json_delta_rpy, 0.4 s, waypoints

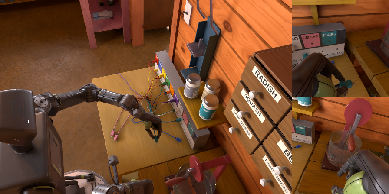R 395 -214 255, 9 36 -93, 97 -24 0, 12, tips 15 28 125, 15 65 125, 6 44 74, -10 41 66, -22 39 59. L 540 38 104, -1 -62 -78, -100 1 1, 3, tips 14 -34 123, 16 -57 125, 6 -46 63, -10 -43 56, -22 -42 51. Base. Camera 321 -485 1125, 19 59 -78, 96 -29 1

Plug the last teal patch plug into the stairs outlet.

{"right": {"position": {"x": 0.1, "y": -0.1, "z": -0.2}, "thumb": {"thumb_x": -0.2, "thumb_y": -0.5, "thumb_z": 0.0}, "index": {"index_x": -0.8, "index_y": 0.9, "index_z": 0.1}, "middle": {"middle_x": -0.1, "middle_y": -0.1, "middle_z": 0.0}, "ring": {"ring_x": 0.0, "ring_y": 0.0, "ring_z": 0.1}, "little": {"little_x": 0.2, "little_y": 0.0, "little_z": 0.1}}, "left": {"position": {"x": 19.1, "y": -45.9, "z": 2.7}, "rotation": {"roll": -0.7, "pitch": 4.9, "yaw": 7.1}, "grip": 0.00, "thumb": {"thumb_x": 6.3, "thumb_y": -27.2, "thumb_z": -11.2}, "index": {"index_x": 4.9, "index_y": 24.3, "index_z": -11.9}, "middle": {"middle_x": -0.1, "middle_y": 0.0, "middle_z": -0.1}, "ring": {"ring_x": -0.4, "ring_y": 0.5, "ring_z": -0.5}, "little": {"little_x": 0.6, "little_y": 0.7, "little_z": 0.1}}, "base": {"forward": 0.0, "left": 0.1, "turn_left": 0.0}}
